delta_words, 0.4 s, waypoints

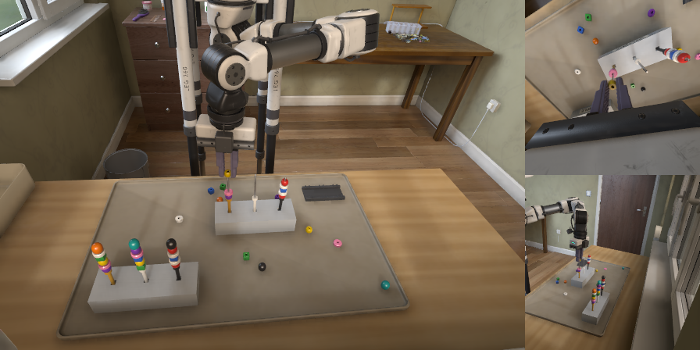R -54 418 521, 0 100 0, 100 0 -5, 14. Base. Camera 1366, 3 63 77, 100 -5 0

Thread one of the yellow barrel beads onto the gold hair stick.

R right 1 down 24 near 2 close 14 B499500500
